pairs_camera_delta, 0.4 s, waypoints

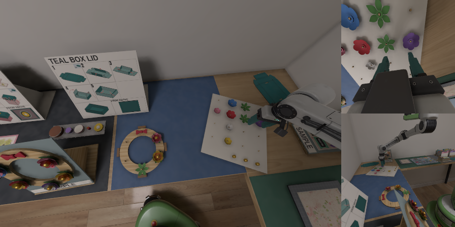R 416 46 546, 0 41 91, 97 22 -9, 54. Base. Head 29 66. Camera 574, 0 -41 -91

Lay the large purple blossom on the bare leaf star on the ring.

position x=+46 y=-10 z=+18 rotation rx=+0.0 ry=+1.4 rz=+2.5 | base forward=+0 left=+0 turn_left=+0.0
